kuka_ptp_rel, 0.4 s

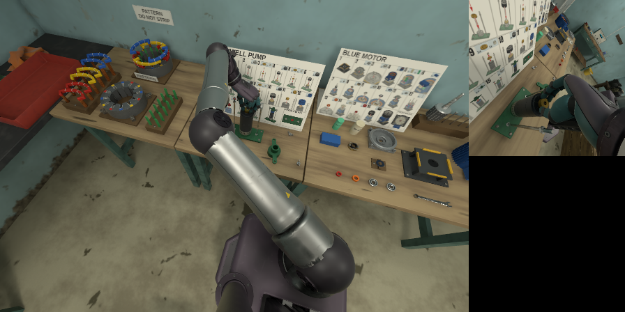R joints -60 72 -61 50 23 97 101, 553 283 174, -13 -1 -99, 8 -100 0, 16, tips 14 31 125, 24 61 125, 6 62 125, -10 43 56, -22 42 51. Torso joints 670. Base. Head 17 61. Camera 5 176 777, 46 14 -88, 29 -96 0

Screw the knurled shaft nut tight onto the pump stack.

PTP_REL {A1 -8.06, A2 -4.97, A3 0.35, A4 13.93, A5 -6.05, A6 -19.50, A7 -18.34}
GRIP(19.8)
SET_thumb({thumb_x -2.8, thumb_y -20.0, thumb_z 5.1})
SET_index({index_x 1.7, index_y 11.3, index_z 2.7})
SET_middle({middle_x 0.3, middle_y 9.6, middle_z 2.7})
